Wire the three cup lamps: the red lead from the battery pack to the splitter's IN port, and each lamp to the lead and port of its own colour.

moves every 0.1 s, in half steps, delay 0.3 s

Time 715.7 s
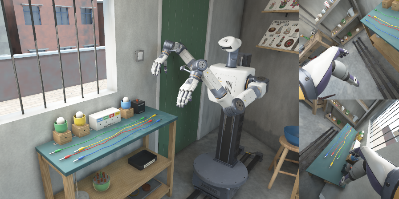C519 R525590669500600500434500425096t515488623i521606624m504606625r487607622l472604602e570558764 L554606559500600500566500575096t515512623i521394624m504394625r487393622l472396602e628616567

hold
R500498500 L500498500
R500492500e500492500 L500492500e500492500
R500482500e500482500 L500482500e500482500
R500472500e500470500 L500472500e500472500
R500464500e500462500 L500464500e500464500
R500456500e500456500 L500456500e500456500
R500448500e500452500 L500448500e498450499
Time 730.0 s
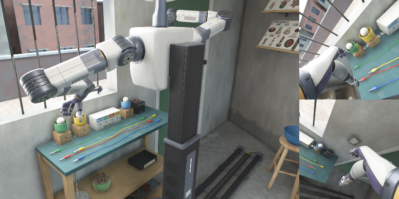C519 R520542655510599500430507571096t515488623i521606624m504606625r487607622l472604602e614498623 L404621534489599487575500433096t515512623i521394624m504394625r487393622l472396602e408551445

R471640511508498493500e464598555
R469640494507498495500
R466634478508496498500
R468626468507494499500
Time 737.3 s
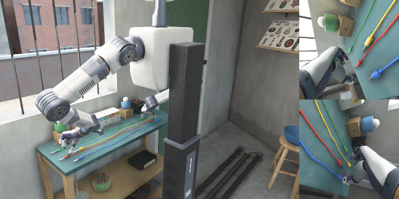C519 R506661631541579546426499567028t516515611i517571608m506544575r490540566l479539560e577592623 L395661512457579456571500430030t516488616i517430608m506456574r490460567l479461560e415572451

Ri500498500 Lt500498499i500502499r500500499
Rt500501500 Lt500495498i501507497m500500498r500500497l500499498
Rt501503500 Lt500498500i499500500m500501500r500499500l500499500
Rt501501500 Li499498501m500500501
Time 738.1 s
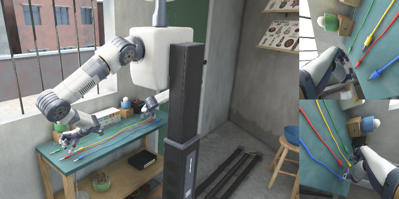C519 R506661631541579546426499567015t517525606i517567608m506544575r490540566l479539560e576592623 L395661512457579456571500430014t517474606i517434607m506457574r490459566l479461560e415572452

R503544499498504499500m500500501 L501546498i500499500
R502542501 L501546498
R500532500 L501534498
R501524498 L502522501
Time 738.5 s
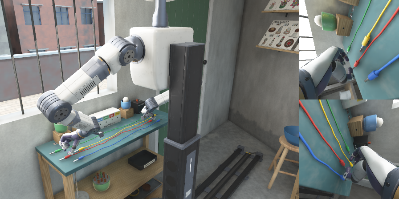C519 R507665630542579545427500568012t517527606i517566607m506543574r490540566l478539559e576593622 L395665512457579456572500431013t517473606i518434608m506457574r490460566l479461560e416574452

R499514497 L500512500
R500506500 L500506500
hold
hold
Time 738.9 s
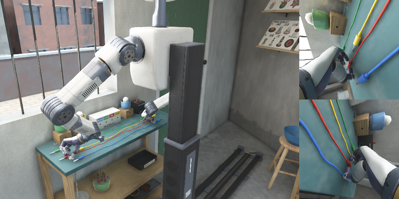C519 R507671630542579545427500568013t517527606i517567607m506543574r490540566l478539559e574595621 L395671512458579456572500431013t517473606i517433608m506457574r490460566l479461560e417578455

hold
hold
Rt500505500i500495500 Lt500495500i500505500
hold
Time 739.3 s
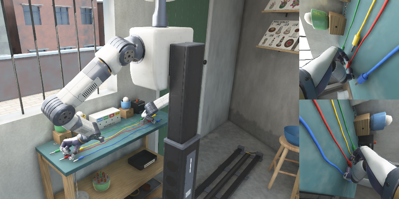C519 R507672631542579545427500568013t517527606i517567607m506543574r490540566l478539559e574595620 L395672512457579456572500431013t517473606i517433608m506456574r490460566l479461560e418578455

Li501505500
Ri501495500 Li501505500
Ri501495500 Li501505500
Rt501501500i501495500 Lt500499500i500505500
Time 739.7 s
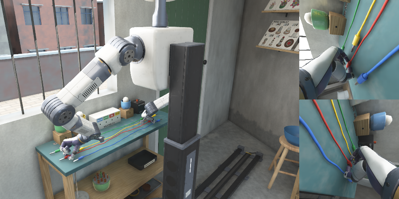C519 R507672631542579545427500568007t517531606i518563608m506543574r490540566l478539559e574595620 L395672512458579456572500431007t517469606i518437608m506457574r490460566l479461560e418578455

Rt500503500 Lt500497500i500505500
Rt501502499i500497498m500500499r500500499 Lt501499499i500502498
Rt501508496i501492495m500500497r500500497l500501498 Lt501493497i501507496m500500498r500500498l500500498
Rt502514492i503486491l501500497 Lt502488493i503512492m500500497r500500497
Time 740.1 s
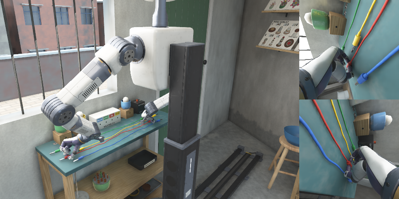C519 R507671631542579545427500568004t517532606i519559608m506543574r490540566l478539559e574595620 L395672512457579456572500431004t517468606i518442608m506457574r490460566l479461560e418578455

Rt501511494i502489494m500500497r500500497l501501497 Lt501487493m500500497l501500497
Rt500506497i501493497m500500497r500500497l501501498 Lt501490495i501510494m500500497r500500497
Rm500500497r500500497l501501498 L504506500498500499500t502488495i497512494m500500497r500500497l501499497
Rm500500497r500500497l500500498 Lt503487494i497514492m500500497
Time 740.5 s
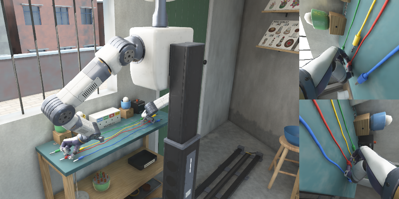C519 R507672631542579545427500568003t518533606i518558608m506543572r490540564l479539557e574595620 L394671512457579456572501431002t518466606i522443607m506457572r490460564l479461558e418578455

Rm500500497r500500497l500500498 Lt503488494i500514492m500500497r500500497l500500498
Lt503486492i502515491m500500497r500500497l500500498
R500496500m500500497r500501497l500501498 L500498500t503484490i501517489m500500497l500500498
R500486500 L502488501t503484491m500500497r499499498l500499498
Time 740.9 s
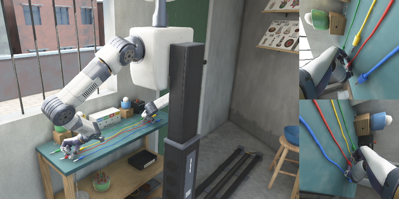C519 R507672630542579545427500568002t517534606i518558608m506543568r491540560l479540554e574595620 L395671512457579455572500431002t517466606i520442608m506456568r491460561l479460555e418578455

R498470499m500500497l500501498 L501470503t502488493i502513492r499499498l500499498
R496454495m500501498r499501499 L503454506t502493496i501509495m500499498
R494456494 L506456506i499508495r500499499
R496474495 L503474502r500498499l500499499
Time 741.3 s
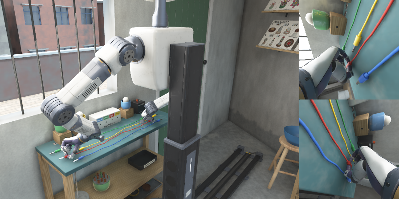C519 R507670630542579545427500568002t517534606i518558608m506544565r491541558l479541552e574595621 L395670512457579455572500431002t517466606i520443609m506456564r490460558l479459553e417578455

Rm500501499r500501499 Lm500499499
hold
hold
R500494509500486500500 L515494527501514498500e492498509
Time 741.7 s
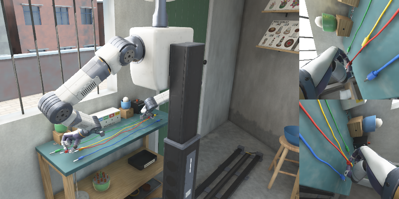C519 R506663630542579545427500568003t517534606i518558608m506544563r490541557l478542551e575594622 L396663513457579455572500431002t518466607i518442608m506455563r490458556l478458551e416575453

R497486517500472500500 L530486552499530497500
R498482524500464500500 L541480569499540497500
R497484521499464502500 L542482568500540496500
R497484521499464502500e524454539 L540482567500538496500
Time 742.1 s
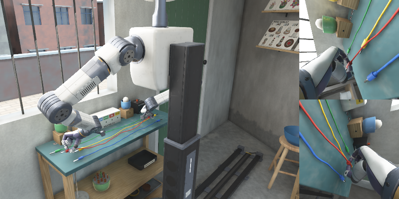C519 R506662631540579547423500564003t517534606i518558608m506545562r490542556l478542551e576593623 L397662516456579458568500427003t519467607i518443608m506455562r490458556l478458551e416575453

R497484521500464500500e524452539 L540482567500540496500
R499486522500464500500e524452534 L540486567502540497500
R501490523500464500500e524452530 L544488569502538497500
R502494522499464502500i502492495r500501499 L549492572500538496500
